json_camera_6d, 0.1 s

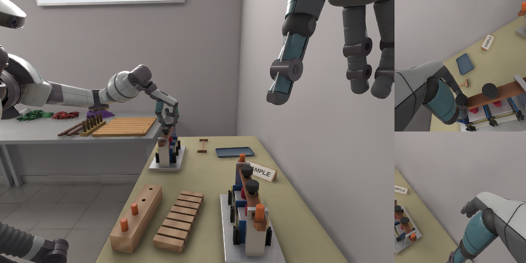R 152 -54 243, 2 95 32, 93 -14 35, 119, tips 21 -14 152, 30 130 154, 6 130 155. L -139 -41 1020, 1 94 34, -99 6 -13, 13, tips 22 -34 153, 23 -82 155, 9 -54 82. Base. Camera 461, -2 -95 -32
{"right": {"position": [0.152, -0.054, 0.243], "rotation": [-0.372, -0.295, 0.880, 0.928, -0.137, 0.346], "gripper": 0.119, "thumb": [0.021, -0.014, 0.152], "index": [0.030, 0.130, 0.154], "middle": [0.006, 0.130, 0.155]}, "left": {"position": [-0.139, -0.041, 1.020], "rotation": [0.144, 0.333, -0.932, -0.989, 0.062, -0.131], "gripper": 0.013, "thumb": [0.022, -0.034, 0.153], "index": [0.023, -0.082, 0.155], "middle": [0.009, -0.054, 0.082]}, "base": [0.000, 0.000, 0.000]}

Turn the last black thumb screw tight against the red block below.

{"right": {"position": [0.153, -0.053, 0.243], "rotation": [-0.372, -0.294, 0.881, 0.928, -0.136, 0.346], "gripper": 0.119, "thumb": [0.021, -0.014, 0.152], "index": [0.030, 0.130, 0.154], "middle": [0.006, 0.130, 0.155]}, "left": {"position": [-0.138, -0.041, 1.020], "rotation": [-0.119, 0.328, -0.937, -0.993, -0.018, 0.120], "gripper": 0.000, "thumb": [0.025, -0.061, 0.144], "index": [0.027, -0.055, 0.146], "middle": [0.009, -0.055, 0.080]}, "base": [0.000, 0.000, 0.000]}
